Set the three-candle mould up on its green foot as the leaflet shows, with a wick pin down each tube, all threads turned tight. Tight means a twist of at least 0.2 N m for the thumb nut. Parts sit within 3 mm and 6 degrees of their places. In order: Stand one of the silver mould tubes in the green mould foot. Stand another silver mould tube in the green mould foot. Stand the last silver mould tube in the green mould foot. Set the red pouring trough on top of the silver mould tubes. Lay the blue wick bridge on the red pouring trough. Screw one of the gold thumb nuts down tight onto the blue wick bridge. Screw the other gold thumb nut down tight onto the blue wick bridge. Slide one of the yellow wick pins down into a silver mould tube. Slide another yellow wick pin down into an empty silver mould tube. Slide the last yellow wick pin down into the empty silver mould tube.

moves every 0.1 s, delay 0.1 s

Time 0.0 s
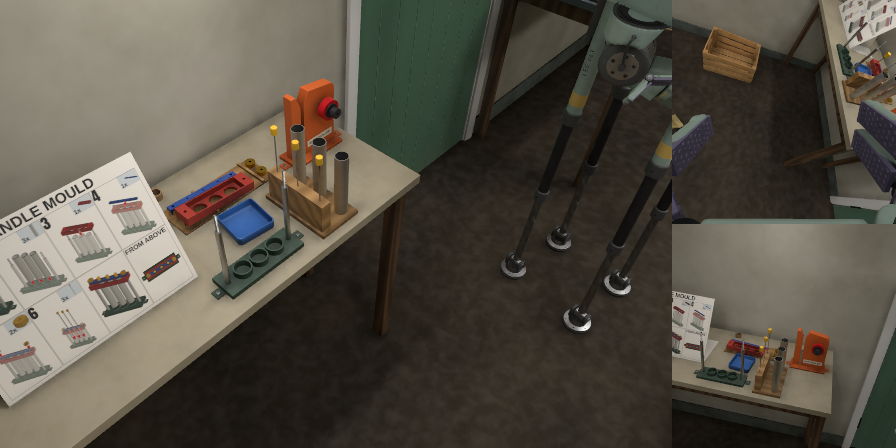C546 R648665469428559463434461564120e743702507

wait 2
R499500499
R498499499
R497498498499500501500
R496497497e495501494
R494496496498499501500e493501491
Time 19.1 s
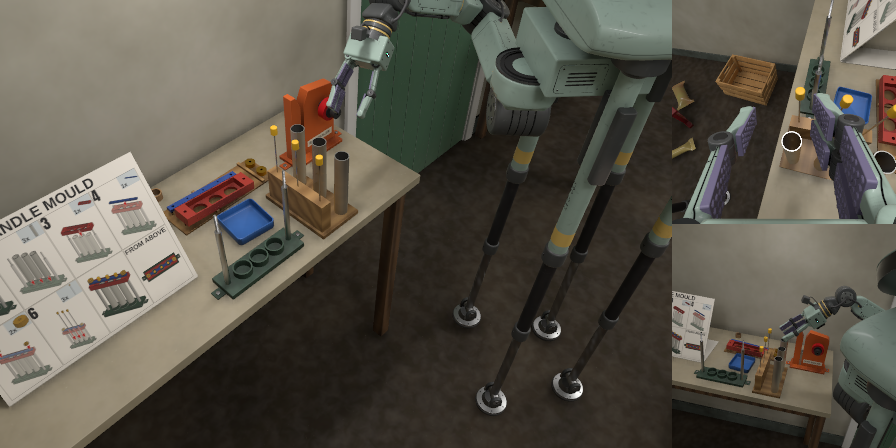C546 R507674498466565432413507549052e592671591

R500500488499496500500e489501500 B501507481
R500500489499496500500e491499500 B501507481
R500500490500497500500e491499500 B500507482
R501500490500497501500e491499499 B500507484
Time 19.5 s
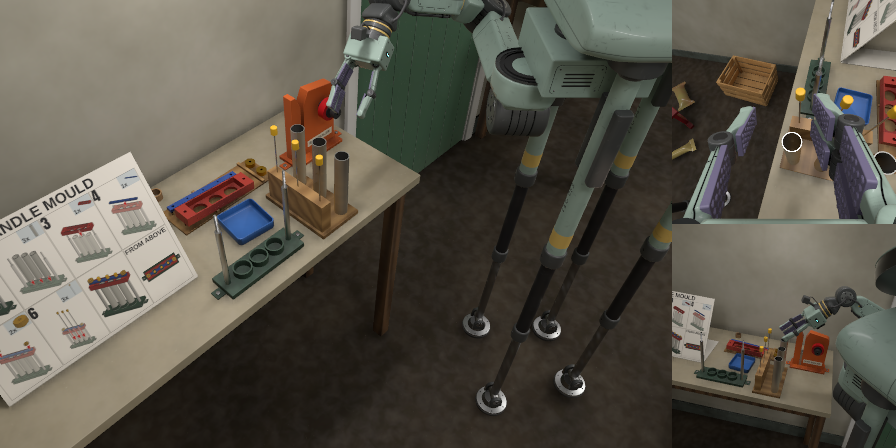C546 R506674498466564431413507549052e593670591

R501500490500497501500 B500506485
R500500492500497500500 B500505486
R500500493500497500500 B500505487
R500499494500498500500 B500504489
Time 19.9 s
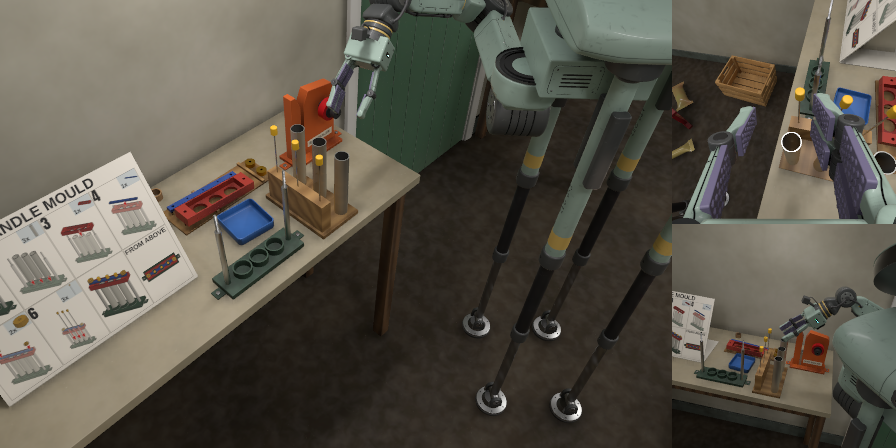C546 R507674498466564432413507549052e593670591

R500500494500498500500 B500504490
R500500495 B500503492
R500500496500499500500 B500503493
R500500496500499500500 B500502495
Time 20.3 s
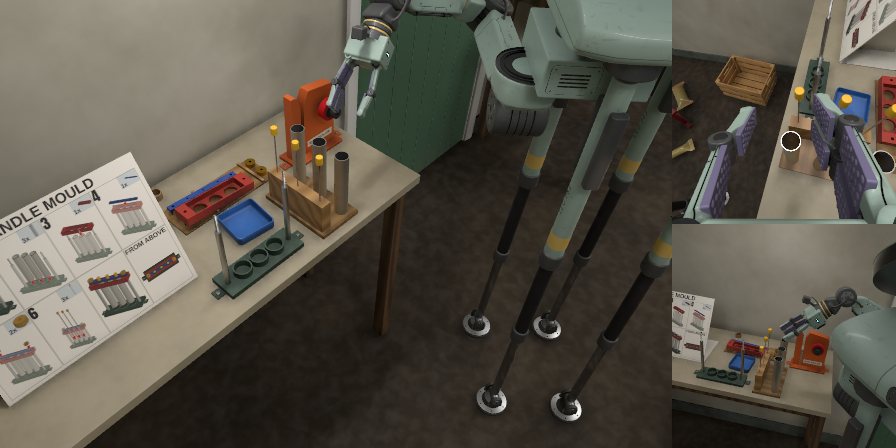C546 R507674498466564432413506550052e594669591

R500500498500499500500 B500502496
R501500499
hold
hold
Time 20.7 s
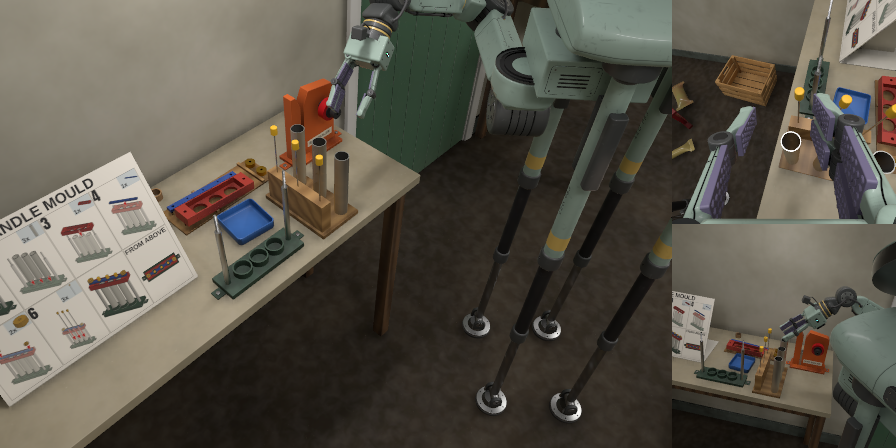C546 R507674498466564432413506550052e594669591

hold
Re496505500
Re488519501
Re480531501
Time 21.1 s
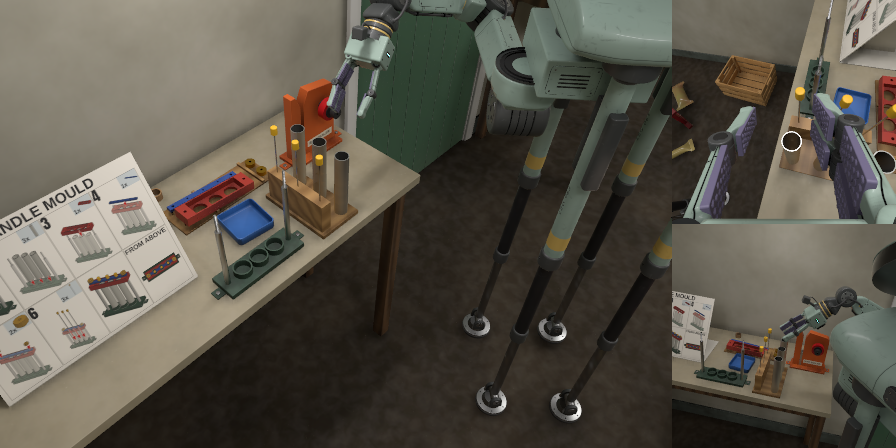C546 R507674498466565432413507549052e593670591

Re476536499
R500500499e473536496
Re472536494
Re470536491
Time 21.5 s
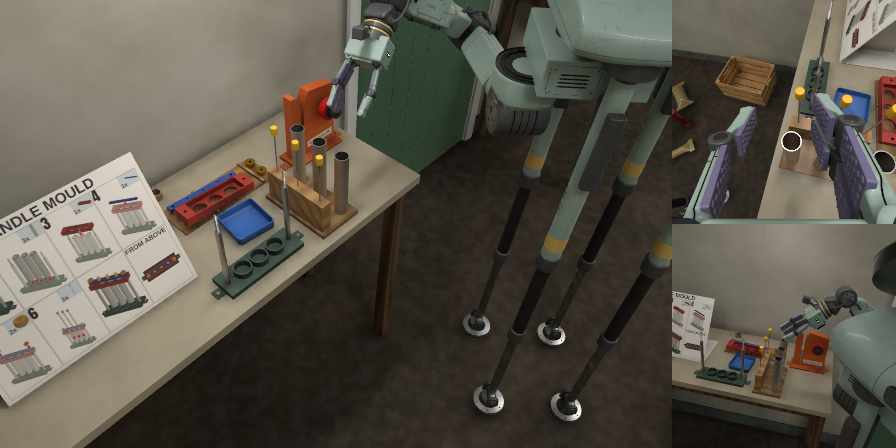C546 R507674498466564432413506550052e581689590

Re477528492
hold
hold
R500500500
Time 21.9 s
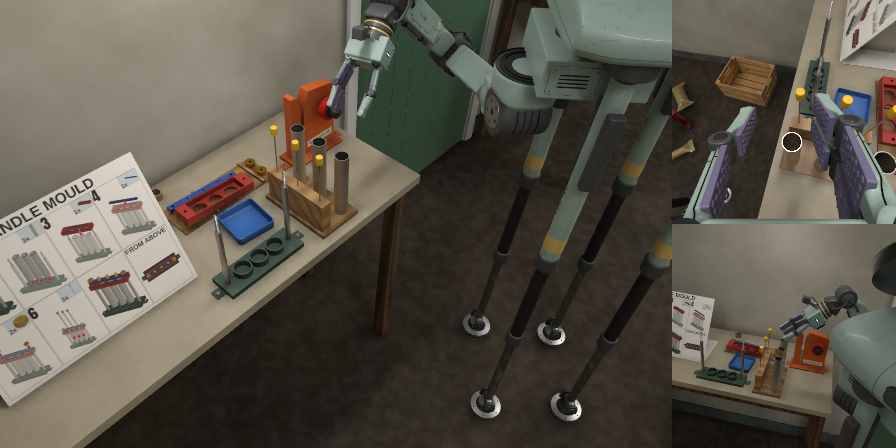C546 R507674498466564431413507550052e575696587

hold
hold
R501503501
R502507503501500500500
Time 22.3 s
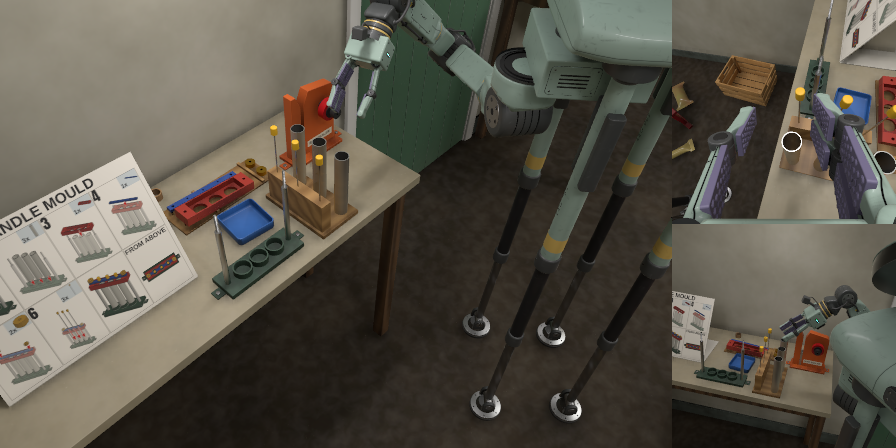C546 R507674498466564432413506550052e575696587

R503519506505501499500
R504530508509503498500
R504538509511503497500
R504540510511503497500
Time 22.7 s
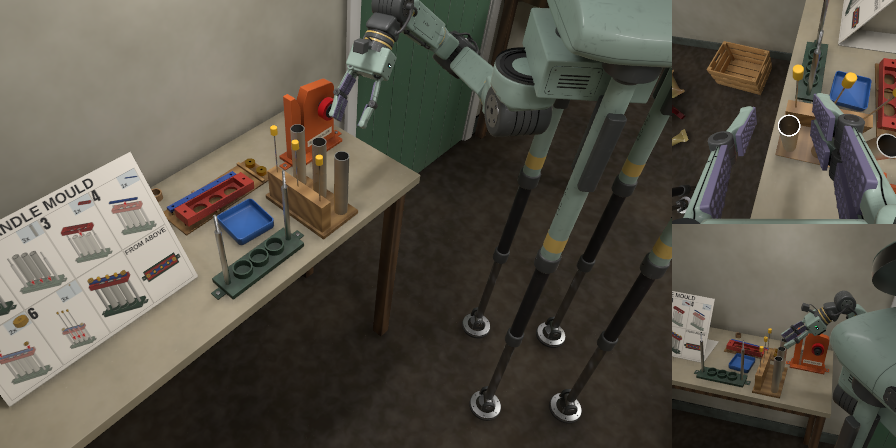C546 R508683500465571438415504552052e578697588

R502534506509503498500
R500522501505502499500
R499510499
R500503500501500500500
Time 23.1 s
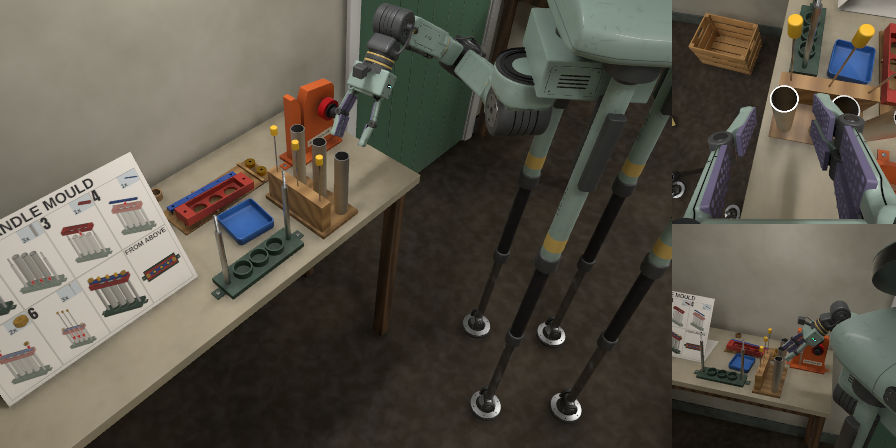C546 R508696502465577447417500555052e582700588

hold
hold
R497508495
R493516490
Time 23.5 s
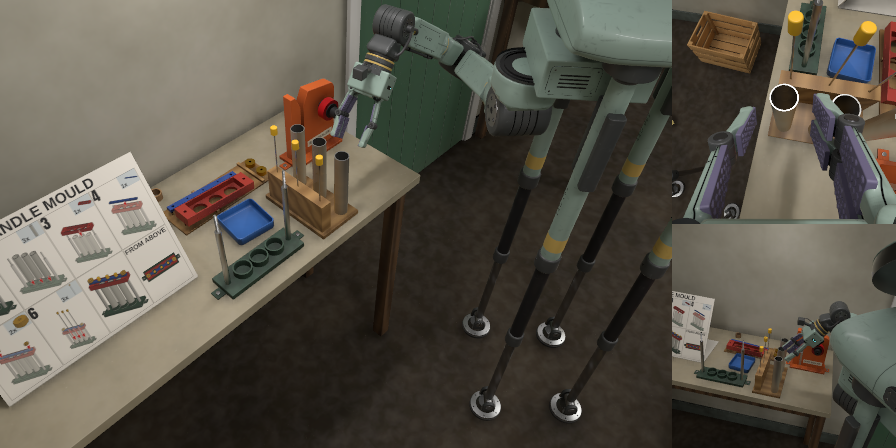C546 R508696502465578447417500555052e582700588

R491521486
R491521486
R493516489
R495510493
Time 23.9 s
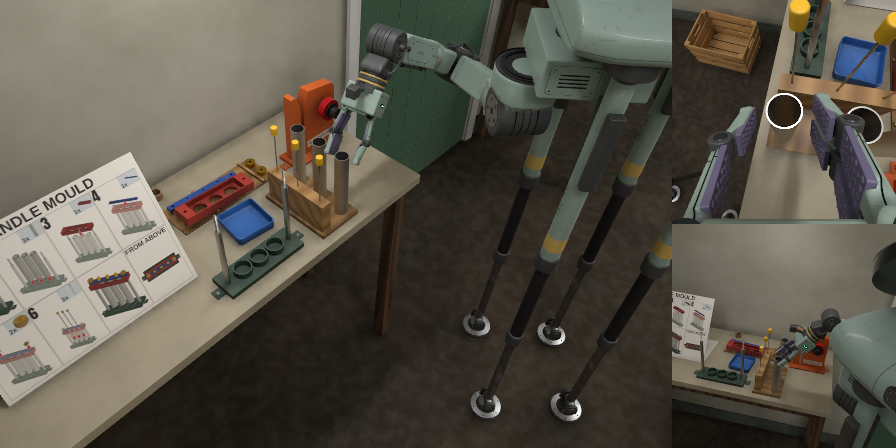C546 R505705497465578447416500555052e579704586

R498505496
hold
hold
R500500500500500500472
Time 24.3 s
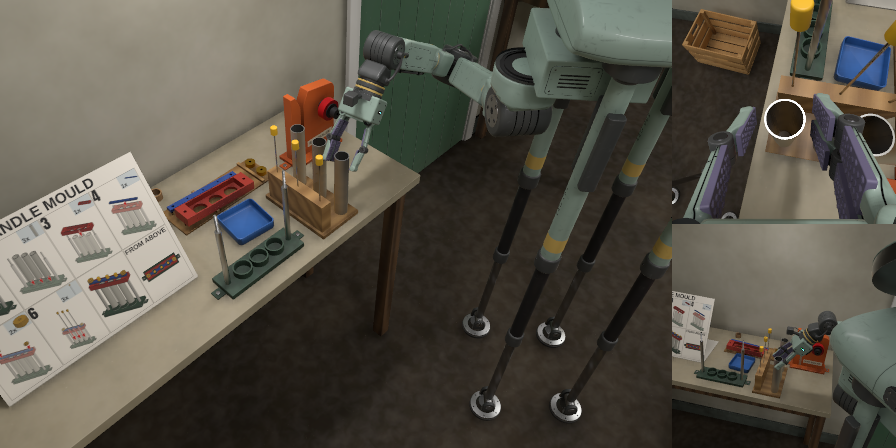C546 R504707495465578447416500555052e578705586

hold
hold
hold
hold
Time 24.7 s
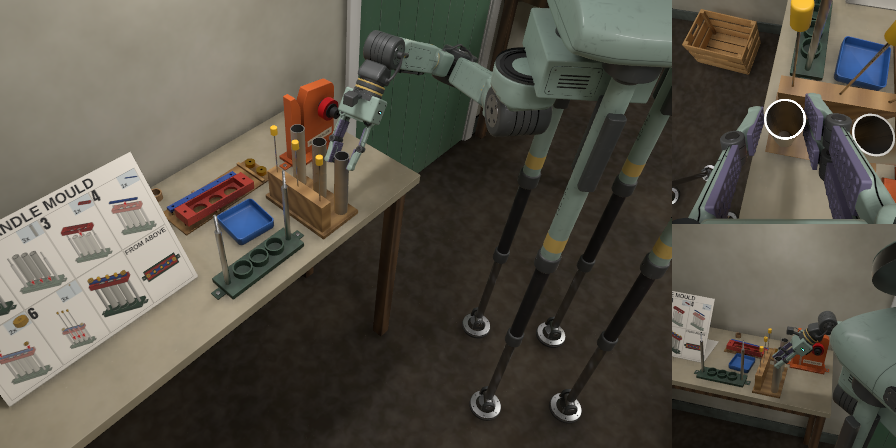C546 R504707495465578447416500555034e578705586

hold
hold
hold
R500490500500500500490
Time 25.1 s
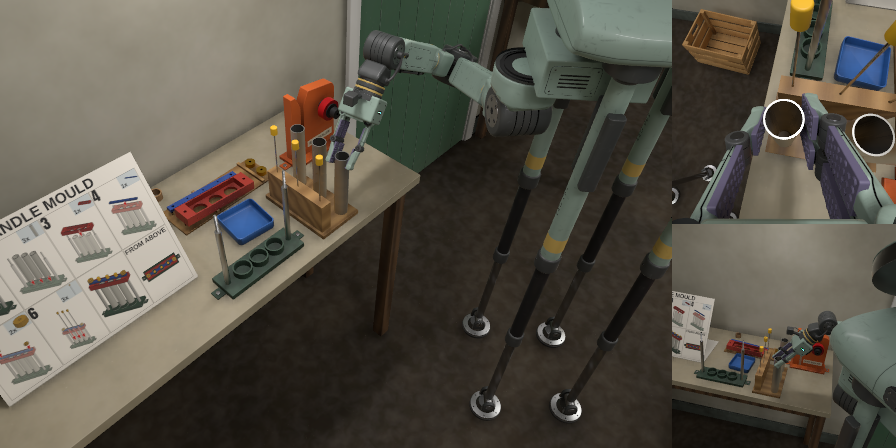C546 R504707495465578447416500555032e578705586

R500479500
R500466501
R499456500500501500500
R498449499
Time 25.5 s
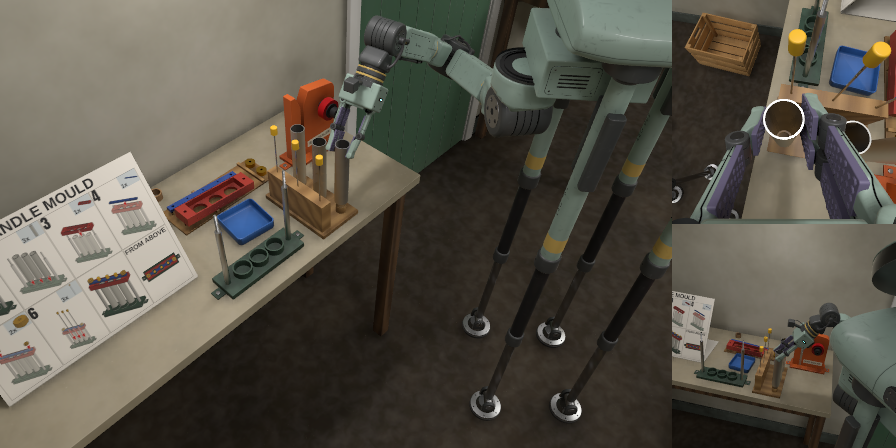C546 R504696495465578448417500555032e575699587

R498448498500501500500
R497447498500503500500
R495447497500504500500
R494447495499504500500
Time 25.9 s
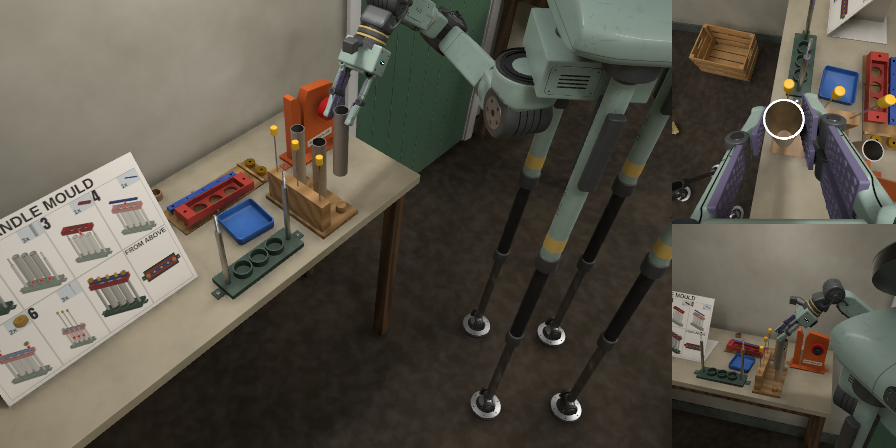C546 R503674495464578449419500558032e567680587

R492447494499504500500
R488449491499504500500
R483451488500504501500
R476459482500504501500
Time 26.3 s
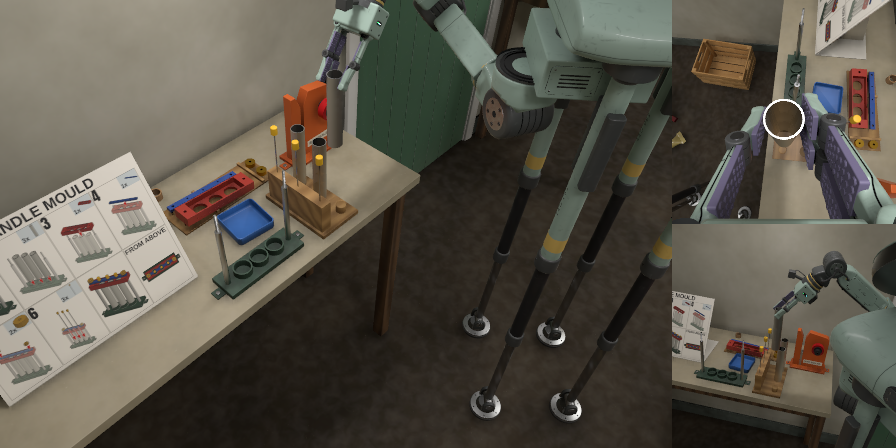C546 R499651491461578451422501563032e561662583

R471470477500504501500
R465487471499504501500
R462503467499504501500e471487477
R462513465500505501500
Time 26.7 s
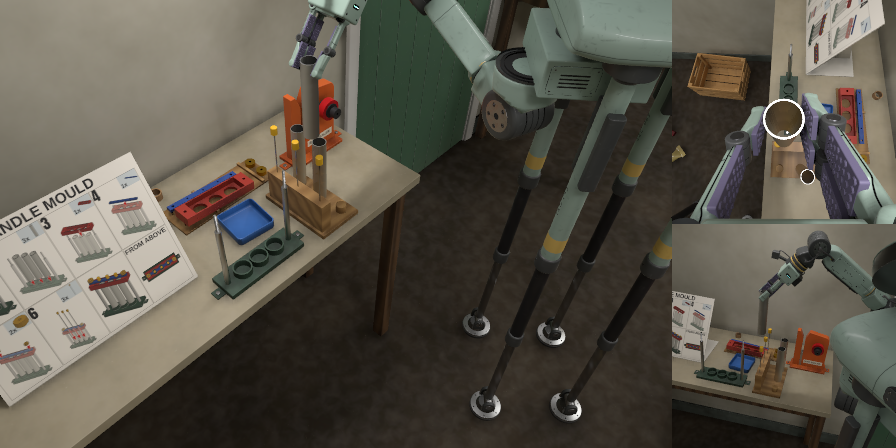C546 R486641481459578453425500567032e551646574

R464516464500505501500
R464516463500505501500
R463516464499504501500
R464521467499504501500e473501474
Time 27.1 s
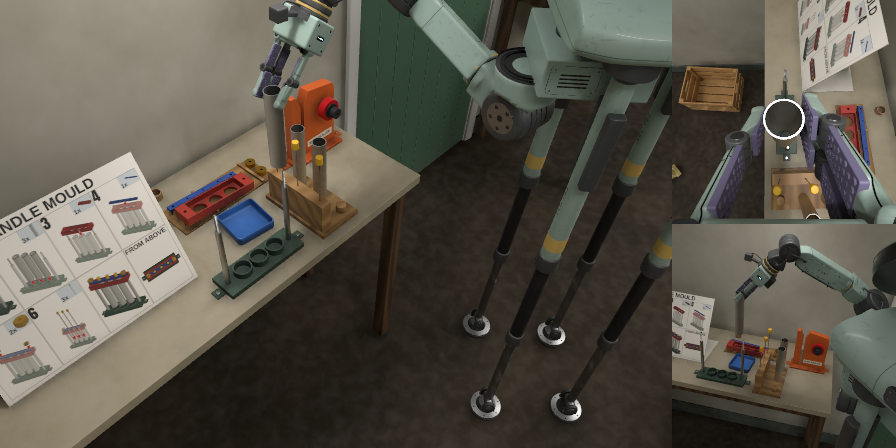C546 R470647465455578457430500572032e539642562

R466528470500504501500e468516475
R471536474500505501500e472522480
R476544478500505500500
R483549485500504500500
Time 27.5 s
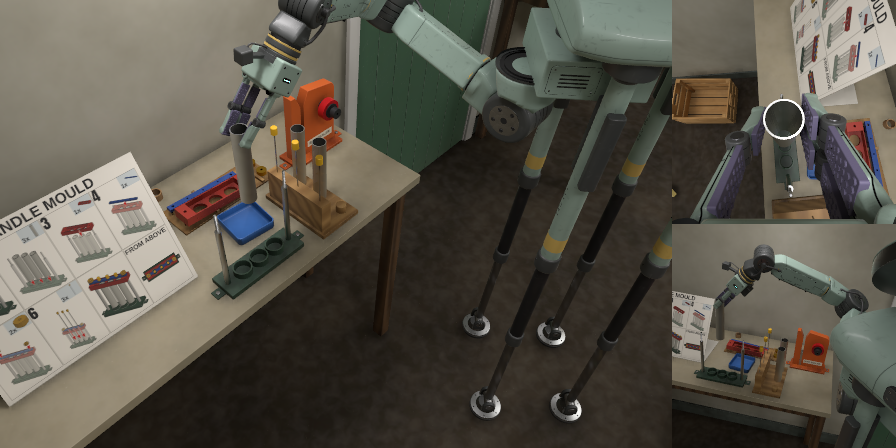C546 R456662451452578460436500576032e525647550

R488553489500504501500
R491555492499503501500
R495555494499502500500
R497552497500502499500
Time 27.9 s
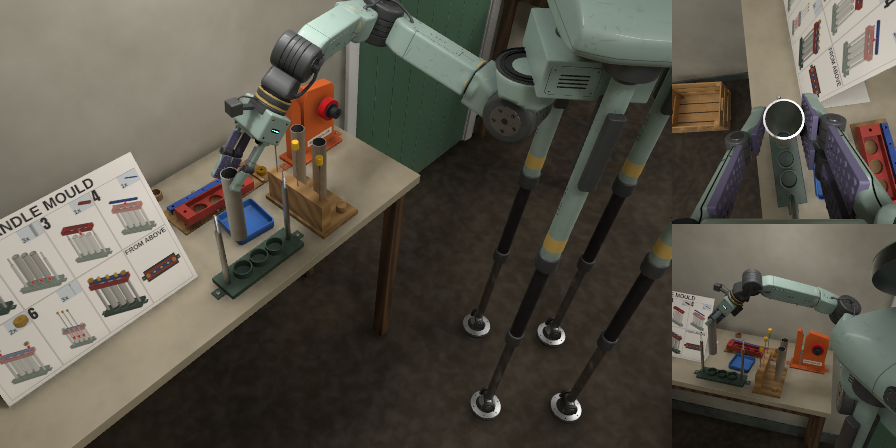C546 R452681448450577461439500579032e523653550

R499546499
R500535500
R501525500
R501513500
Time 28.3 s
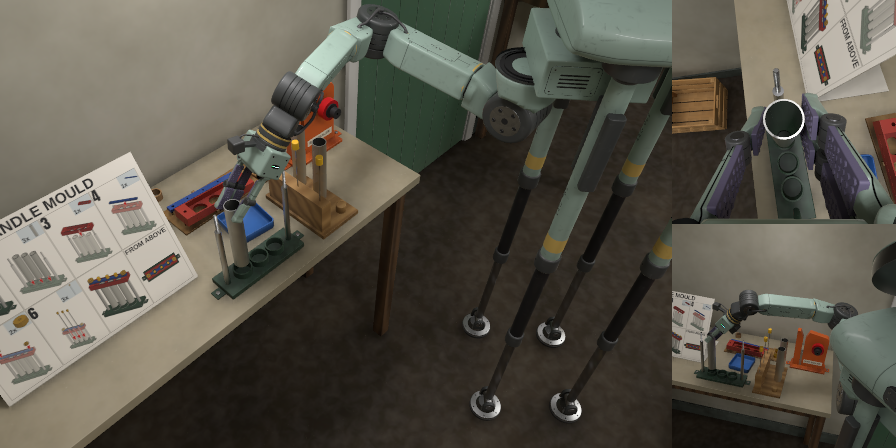C546 R451699447450578462440500580032e521662551

hold
hold
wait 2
R499500500
R499501501
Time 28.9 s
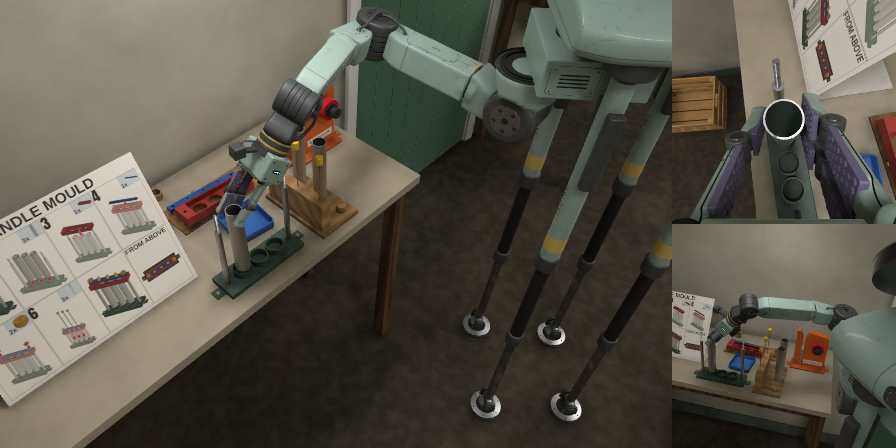C546 R451701447450578462440500580032e521663551

R499503501
R500505500
R500506500
R500505500
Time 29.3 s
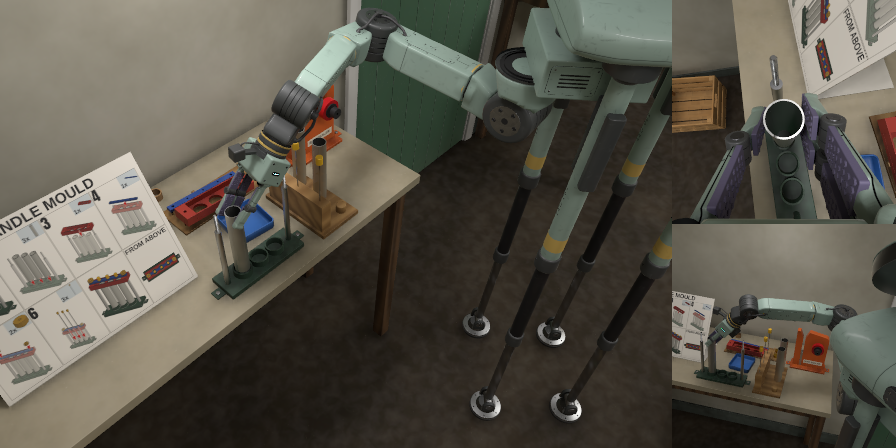C546 R451703447450578462440500580032e521664551

R501505500
R501505499
R501506499
R501506499
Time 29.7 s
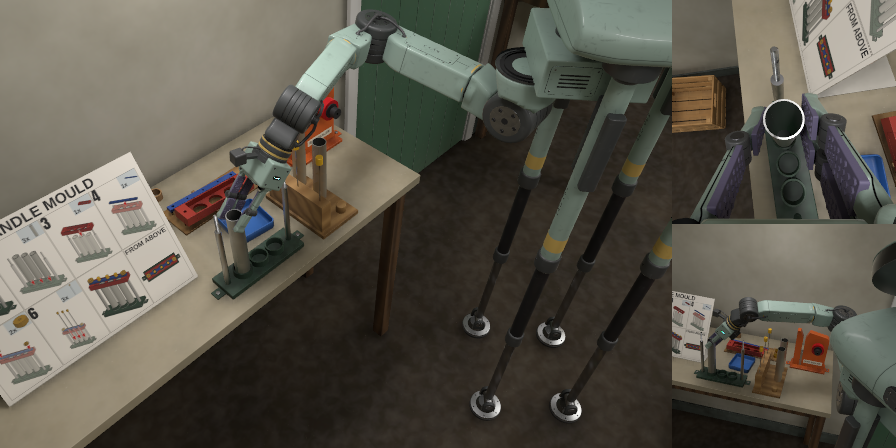C546 R451705447450578462440500580032e521665551

R501505500
R500502500499500500500
hold
hold
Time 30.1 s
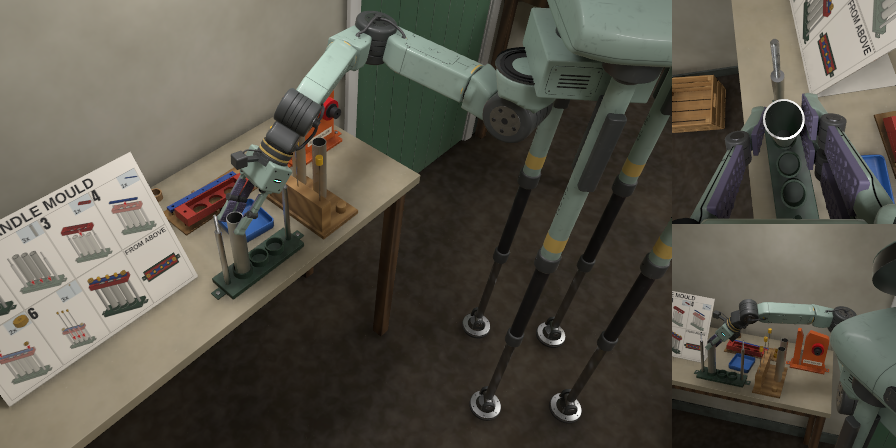C546 R451706447449578462440500580032e521666552

R500501500500500500515
hold
hold
hold
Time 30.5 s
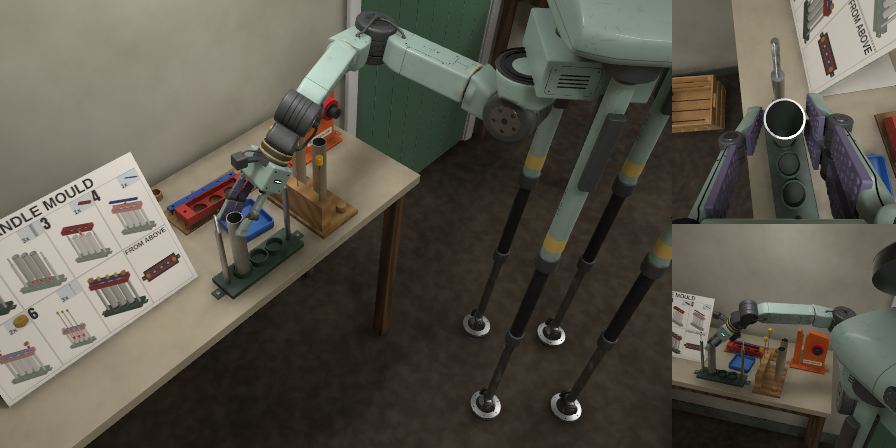C546 R451707447449578462440500580044e521666552

hold
hold
R500490500
R500479500500500500505
R503467503
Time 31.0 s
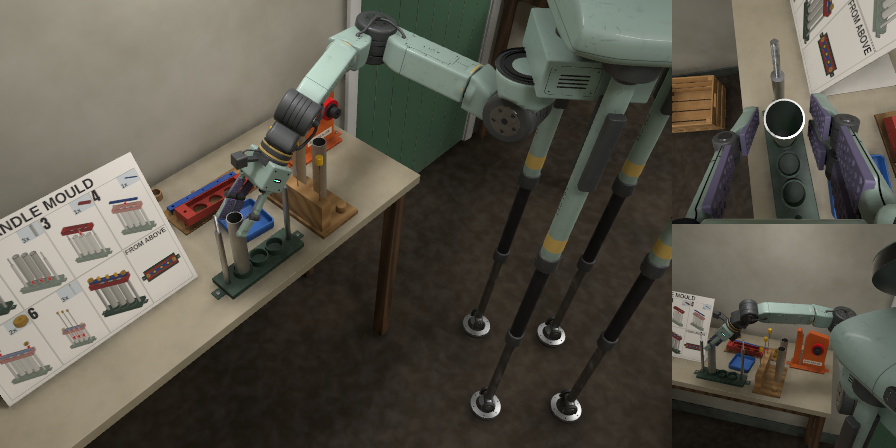C546 R451705447449577462440500580047e521666552

R506460509
R514461520500499500500
R522469530500498500500
R526478537500498500500
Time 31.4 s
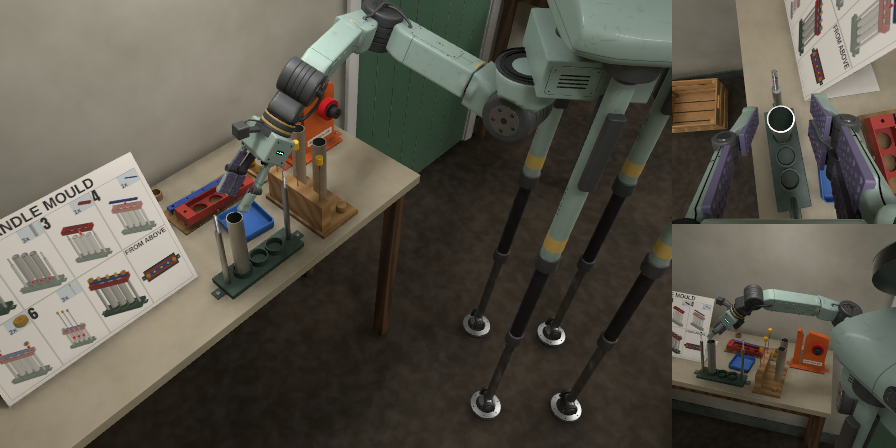C546 R454690451450577462440500580050e524659555

R529484541500497500500
R530490541500496499500
R531494542500497499500
R533496543500497499500e540516532
